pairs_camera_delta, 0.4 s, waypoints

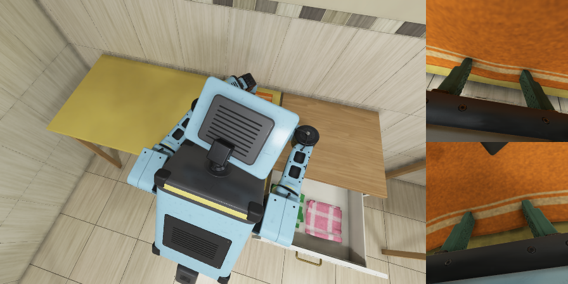R 160 -155 1121, 17 -14 98, 96 25 -13, 74. L 211 -318 1200, 14 -2 99, -96 -25 13, 74. Base. Camera 1787, -1 -43 -90

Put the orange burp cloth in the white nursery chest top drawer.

R: position x=+1 y=+1 z=+3 rotation rx=-0.4 ry=+0.0 rz=+0.0 grip=-14 | L: position x=+0 y=+0 z=+4 rotation rx=-0.1 ry=+0.1 rz=+0.0 grip=-14 | base forward=+0 left=+0 turn_left=+0.0
